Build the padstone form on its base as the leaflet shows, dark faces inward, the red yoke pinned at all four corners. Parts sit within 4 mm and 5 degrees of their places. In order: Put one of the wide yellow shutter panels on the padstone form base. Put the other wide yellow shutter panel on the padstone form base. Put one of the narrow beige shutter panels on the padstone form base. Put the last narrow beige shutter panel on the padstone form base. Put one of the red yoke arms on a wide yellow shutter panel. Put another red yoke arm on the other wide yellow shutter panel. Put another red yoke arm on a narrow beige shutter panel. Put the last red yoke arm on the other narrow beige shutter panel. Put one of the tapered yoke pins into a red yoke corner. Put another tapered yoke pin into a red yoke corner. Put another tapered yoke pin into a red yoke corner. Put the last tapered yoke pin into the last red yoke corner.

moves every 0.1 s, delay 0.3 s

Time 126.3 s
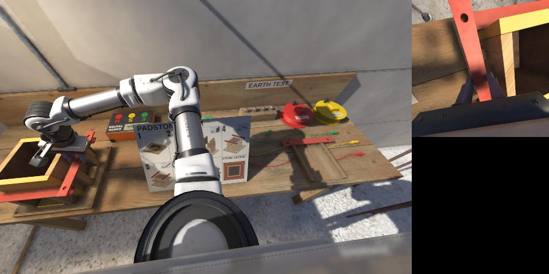C553 R381628315473596498405473489030e486562336

R500503499
hold
hold
R500500500500500500510
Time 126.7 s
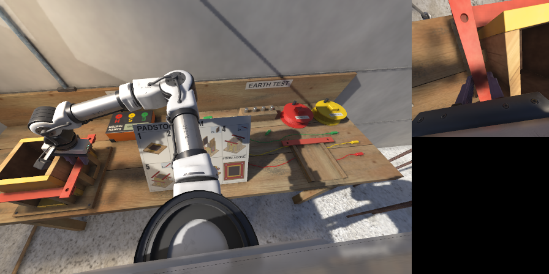C553 R380632315473596497404473488030e484564336

R500500500500500500505
hold
hold
hold
R500497500
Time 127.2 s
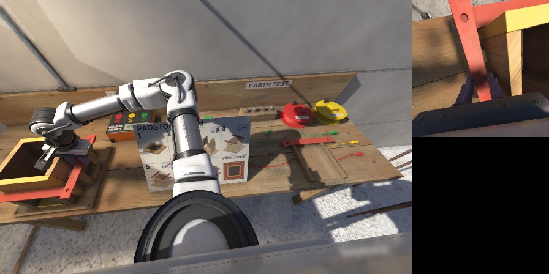C553 R380633315473596497404473488032e484564336

R500495500
R501493500
R503493500
R511494501
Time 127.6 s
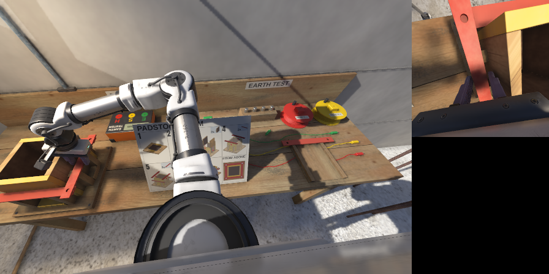C553 R380632315473596497404473488035e484564336

R520496502
R527499504
R528502504
R518508503
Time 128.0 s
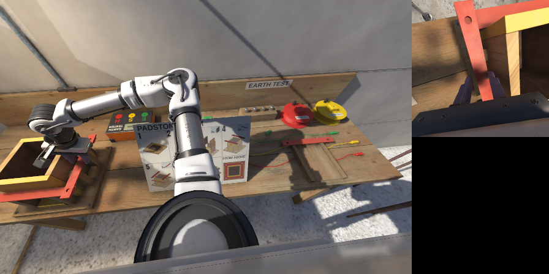C553 R383630315473596497404473488035e486563336

R506513501
R498514499
R496511499
R494507499
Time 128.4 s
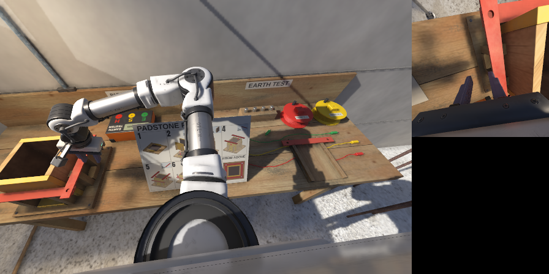C553 R392632316473596497405473488035e496563337

R492502499
R492500499
R493499499
R495499499
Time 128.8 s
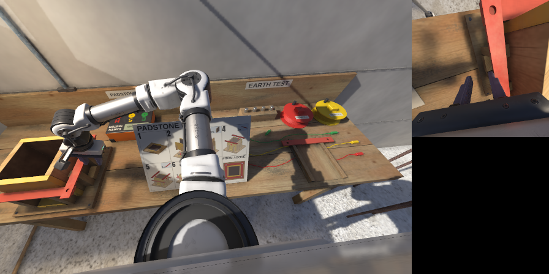C553 R390635316473596497404473488035e494565337

hold
hold
hold
R504493501500500500506
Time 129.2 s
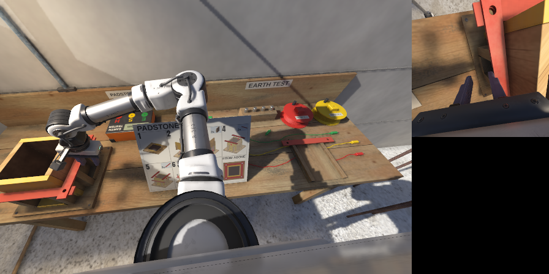C553 R388635316473596497404473488035e491565337

R508486501
R513476501500502499500
R519470500499504498500
R534468499499508497500
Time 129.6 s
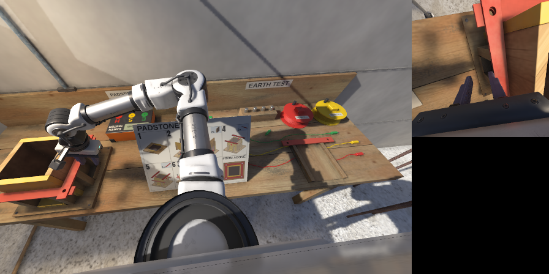C553 R389633316473596497404473488035e492564337

R550472498499511496500
R561475498500511496500
R565477498500510496500
R566478498500511496500
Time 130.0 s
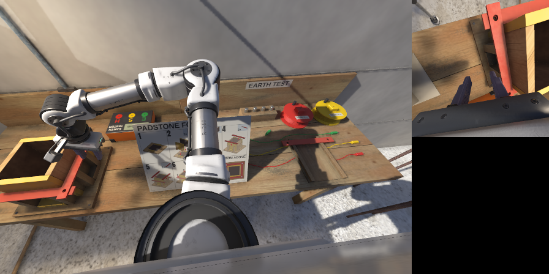C553 R400622316476597499403476496041e500557336

R567479497499513495500
R567479497500514495500e560491474
R567478498500513495500e560504473
R567479498500513495500e559506468
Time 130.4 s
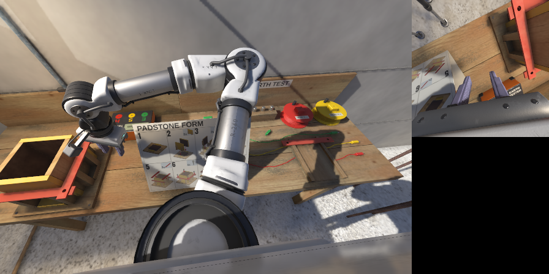C553 R426612315481598503403481512041e523548331

R568480499500514495500e558503460
R568481500501514496500
R569482501501514496500
R570485503501514496500
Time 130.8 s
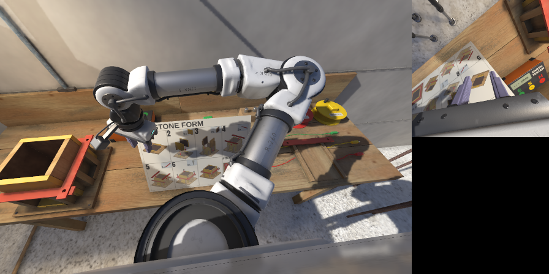C553 R453603314488599506406486531041e548548318

R570488505501515496500e545504434
R570492508502515496500e538505432
R570494509502515496500e531511435
R570497511503515496500e525518440
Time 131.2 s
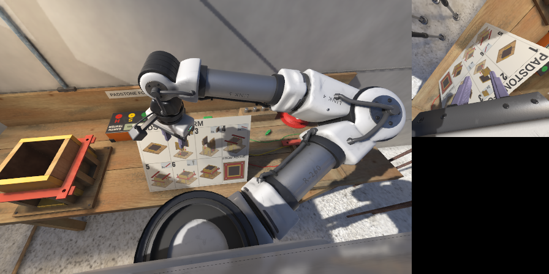C553 R482596315494599510413490549041e571550297

R571499513503515496500e518513440
R570503515503514497500e512510443
R569506517504514497500e506502446
R569509520504515497500e502497453
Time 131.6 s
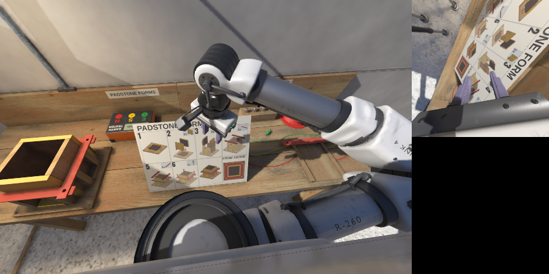C553 R510594319501599514425492566041e585555270

R569511521504515497500e500500464
R568514522505514497500e501510475
R567516523505514497500
R566517524505514497500
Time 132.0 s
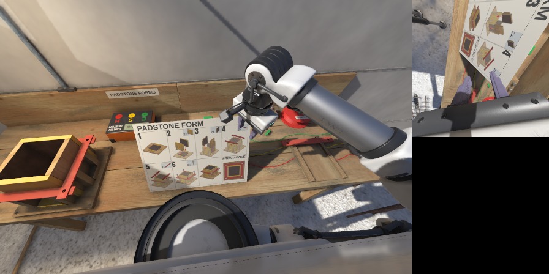C553 R538596326508598518440491579041e588557248

R565518525505513498500
R565519525506513498500
R566520525506513498500
R566520524506514498500
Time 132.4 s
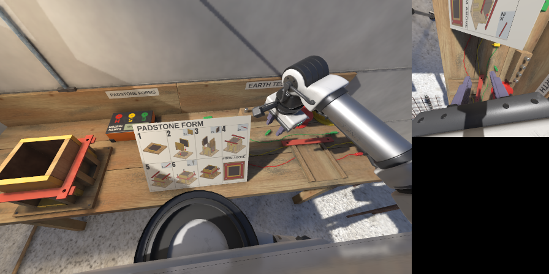C553 R565603335515597521456487589041e589561240

R564522524506514498500
R560529523507514498500
R556537522507514498500e502527511
R546546517505510498500
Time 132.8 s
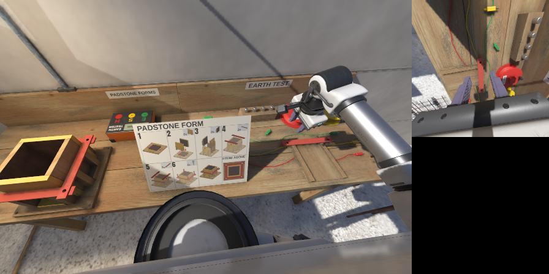C553 R591610345521594525473481594041e589567241

R534552513503505499500
R521549508502502499500
R511543504
R505531502500500499500
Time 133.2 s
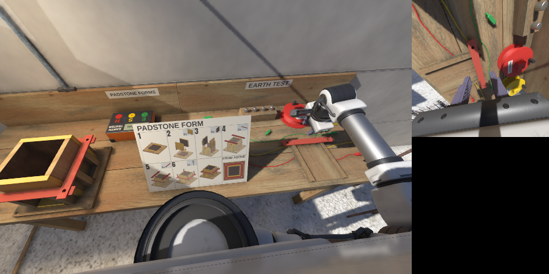C553 R611626353527592528488474596041e590576245

R502521501
R500511501
R500504500
hold
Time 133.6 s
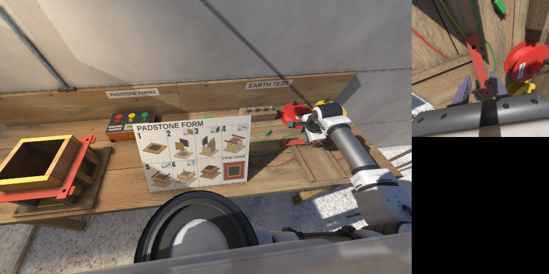C553 R616641355528592529489473596041e590585247

hold
R504506502
R509512504
R515519507
R520523508
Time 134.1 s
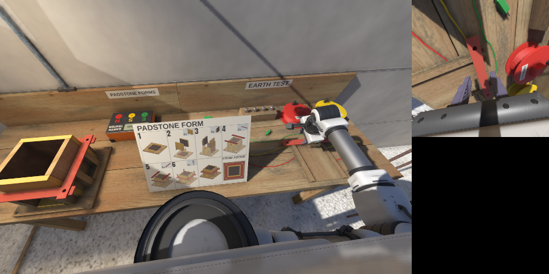C553 R616643355528592529489473596041e590586247

R521526509
R520525509
R516520507
R511514504
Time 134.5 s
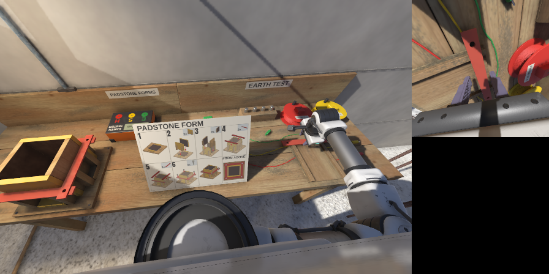C553 R621650357528592529489473596041e589589251

R506506502
hold
R501501500
hold
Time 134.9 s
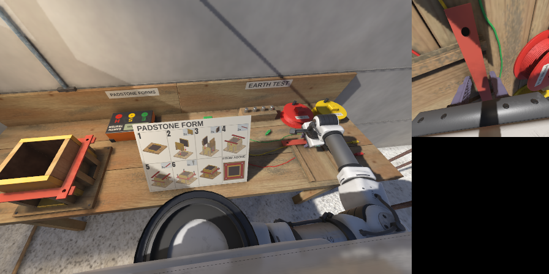C553 R628659360528592529489473596041e588593256

R500501500500500499460
hold
hold
hold
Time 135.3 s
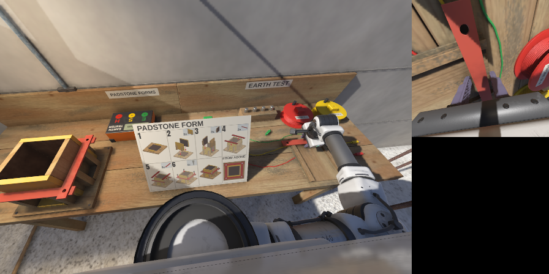C553 R629659360528592529489473596041e588593257

hold
R500500500
R500499500
R500493500
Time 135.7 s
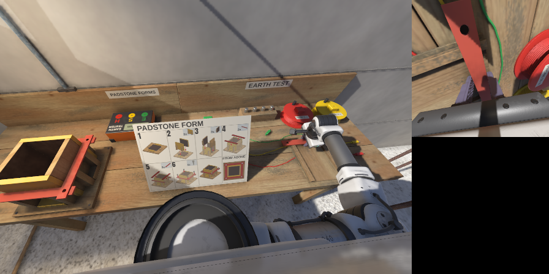C553 R629659360528591529489473596030e588593257

R500485500e501497500
R501472501
R500462500501500500500
R500451500
R500444500
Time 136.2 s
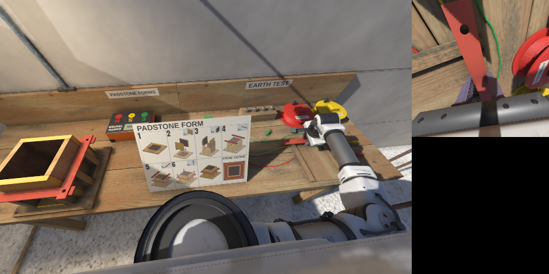C553 R629656360528592528489474596030e588592256

R501438500
R500435500
R500434500
R500434500
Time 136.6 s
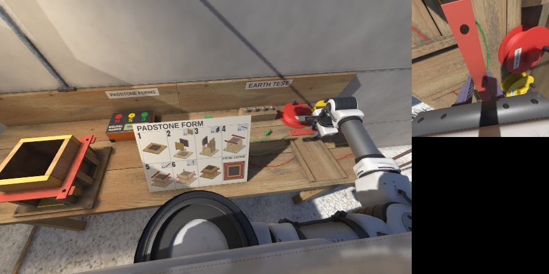C553 R629635360528591529489473596030e590584255

R500438500
R500443500e497475509
R500452500
R500462500
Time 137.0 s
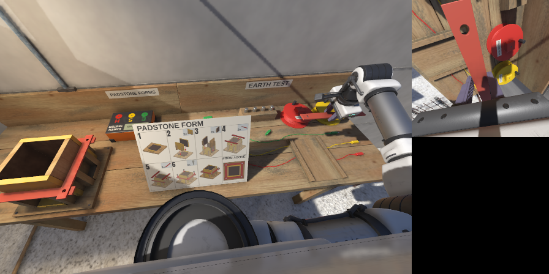C553 R629609360528592529489473596030e589570256

R500473500
R500482500
R500490500
R500496500
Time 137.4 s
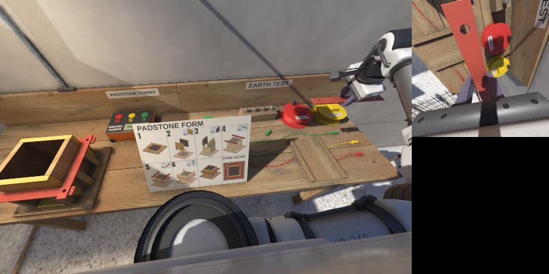C553 R629591360528592529489473596030e588561259

hold
hold
hold
hold
B500503500
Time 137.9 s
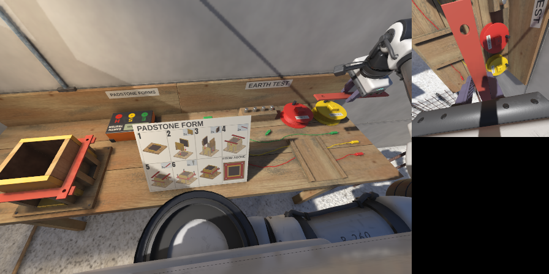C553 R629587360528591529489473596030e587558260

B500508500
B501515500
B501521500
B501526500
B501531500
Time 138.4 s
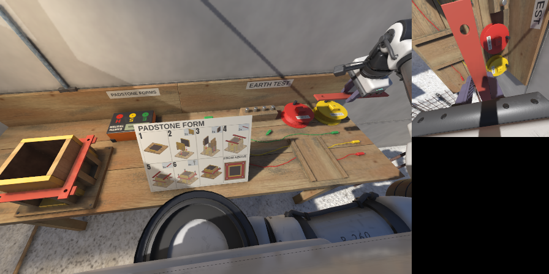C553 R629588360528592529489473596030e588558260

B502535500
B502538500
B502541500
B502543500
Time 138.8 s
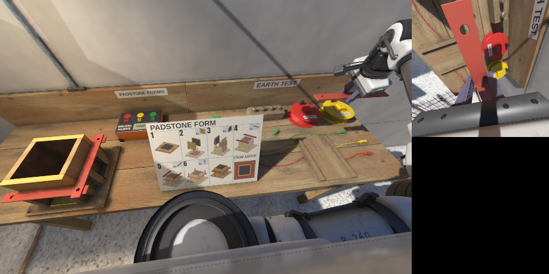C553 R629588360528592529489473596030e589558260

B502544500
B502544501
B502543501
B502542500
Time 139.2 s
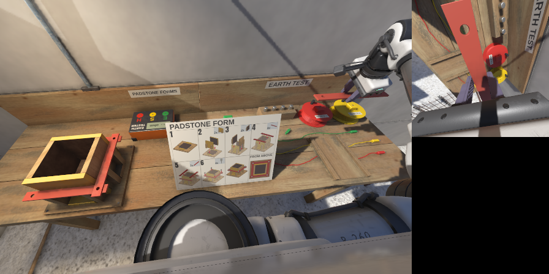C553 R629587360528591529489473596030e590558260

B502539500
B501536500
B501532500
B501528500
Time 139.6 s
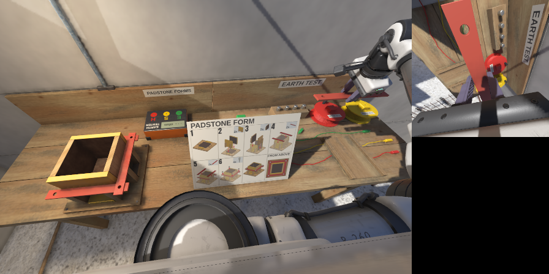C553 R629587360528591529489473596030e590558260

B501522500
B501516500
B501511500
hold
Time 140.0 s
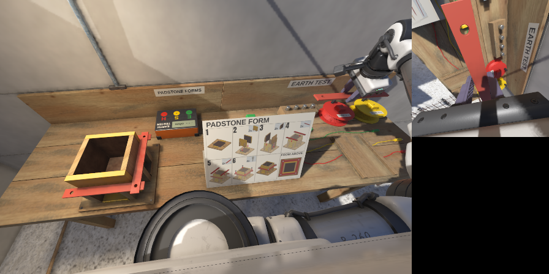C553 R629587360528591529489473596030e589558260

hold
hold
hold
hold
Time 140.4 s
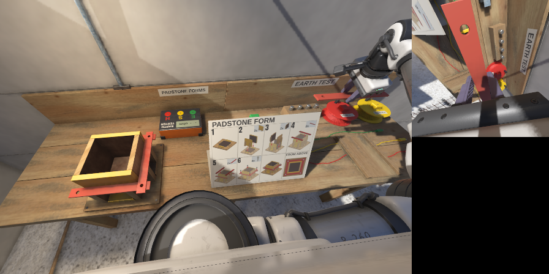C553 R629587360528591529489473596030e588558260

hold
hold
hold
R498491500
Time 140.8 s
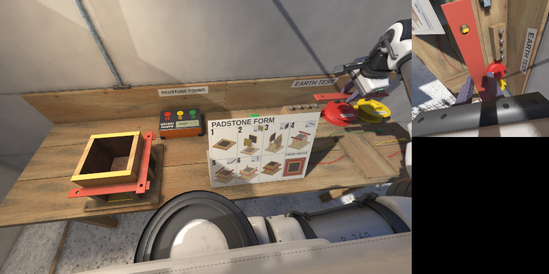C553 R629587360528591529489473596030e588558260

R495483499
R485475497500502500500
R473474495500505500500
R457478493500509499500
R444487490500511500500
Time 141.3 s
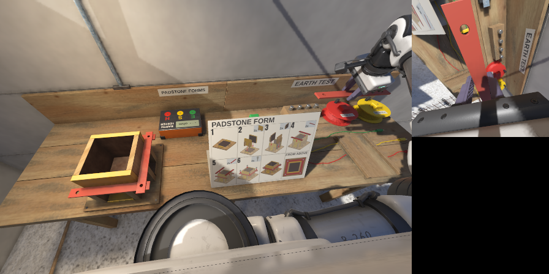C553 R629584360528591529489473596030e587557260

R436496489500511500500
R433502489500511500500
R432506488500512500500
R431506488500512501500e497492505
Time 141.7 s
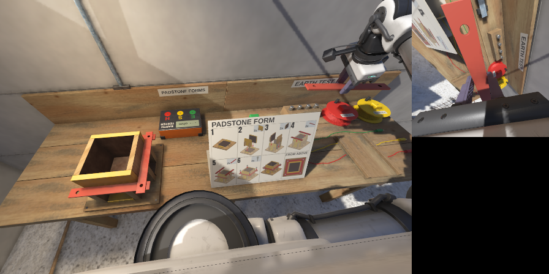C553 R613576357532591526500473596030e586550256

R431506488500512501500
R431507489500512501500
R431507489500512500500
R431507488500512500500e490488527
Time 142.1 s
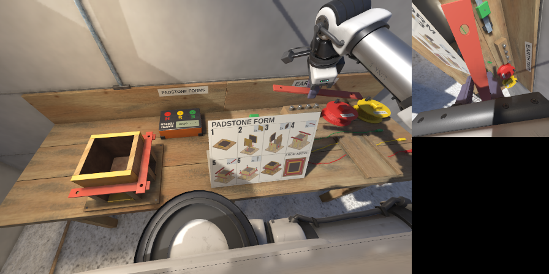C553 R585578352536591520517472595030e584546255

R431506488500512500500e489492534
R431506488500512501500e488497541
R430506488499512500500e483493546
R430507488499512500500
